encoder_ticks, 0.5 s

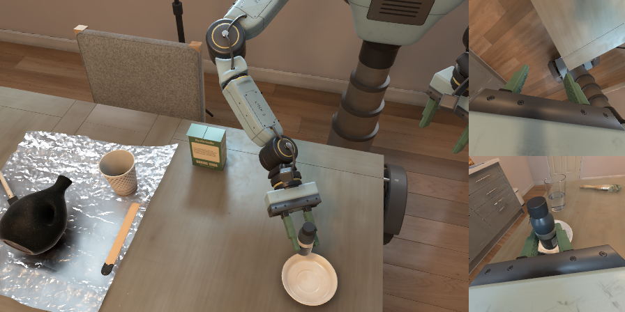R joints 64 34 -97 76 -34 -18 -67, 646 -121 96, 82 46 -33, 49 -87 0, 32. L joints 101 28 -94 98 -80 91 -156, 444 97 281, -1 1 -100, -71 -70 0, 70. Torso joints 290. Camera 1051 -162 824, -63 -17 -76, -26 97 -1
2774,2430,947,2908,1667,1846,1287,32,3199,2365,978,3159,1138,3079,272,70,290

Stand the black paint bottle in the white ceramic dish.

2747,2374,992,2810,1621,1892,1306,22,3199,2365,978,3159,1138,3079,272,70,290
